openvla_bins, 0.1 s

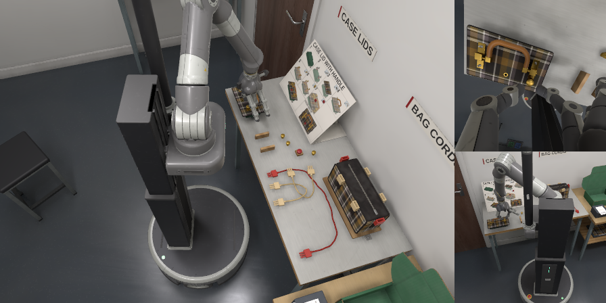R 103 -246 1635, 1 54 84, 50 73 -47, 21, tips 0 -23 176, 30 123 158, 0 21 178, -30 124 158. Base. Camera 2164, -1 -54 -84

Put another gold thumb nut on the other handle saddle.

136 131 122 128 128 127 46 128 128 128 128 128 128 128 128 128 128 128 128 128 128 128
